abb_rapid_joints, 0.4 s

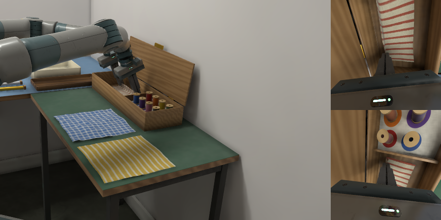R joints 100 -12 -120 54 -85 61 -21, 772 142 797, 38 -1 -93, -93 1 -38, 2. L joints 83 46 -85 85 71 -72 -49, 774 336 797, 37 -1 -93, -93 1 -37, 2. Torso joints 568. Base. Camera -29 -1290 1382, 52 77 -37, 84 -53 8
T_ROB_R: MoveAbsJ [99.6,-12.3,-119.8,54.0,-84.5,61.2,-21.2], vmax, fine, tool0;
T_ROB_R: g_MoveTo 1.9;
T_ROB_L: MoveAbsJ [83.1,45.6,-85.2,85.0,71.0,-72.3,-49.1], vmax, fine, tool0;
T_ROB_L: g_MoveTo 1.9;
Set_torso [568.0];
Set_base [0.0,0.0,0.0];

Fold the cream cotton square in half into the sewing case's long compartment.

T_ROB_R: MoveAbsJ [99.2,-12.5,-119.9,53.3,-84.5,61.1,-21.6], vmax, fine, tool0;
T_ROB_R: g_MoveTo 2.9;
T_ROB_L: MoveAbsJ [83.0,45.4,-85.2,84.5,70.9,-72.0,-49.3], vmax, fine, tool0;
T_ROB_L: g_MoveTo 2.9;
